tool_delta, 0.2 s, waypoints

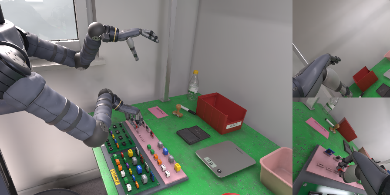R -37 627 888, 25 95 -18, 96 -21 20, 0, tips 10 43 122, 24 54 126, 7 59 127, -10 43 56, -22 42 51. L 8 230 903, 66 74 13, -73 67 -15, 96, tips 15 12 123, 21 -106 124, 4 -106 125, -13 -107 122, -28 -104 102. Base. Camera 1421, 1 46 89, 100 -3 0

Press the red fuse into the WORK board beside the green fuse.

R501499499491503505500t504510497i498494498m499491496r500500500l500500500 L501500500499500500500
